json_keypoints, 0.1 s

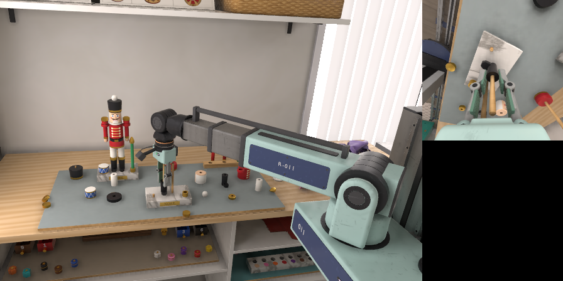R 474 -479 94, 1 -1 -100, 47 -88 1, 24. Base. Camera 585 594 705, -23 -89 -38, -97 23 6
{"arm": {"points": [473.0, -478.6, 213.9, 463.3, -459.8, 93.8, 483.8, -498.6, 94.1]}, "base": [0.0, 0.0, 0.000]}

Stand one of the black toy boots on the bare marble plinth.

{"arm": {"points": [473.6, -478.9, 208.0, 469.6, -470.7, 87.9, 479.2, -488.7, 88.1]}}
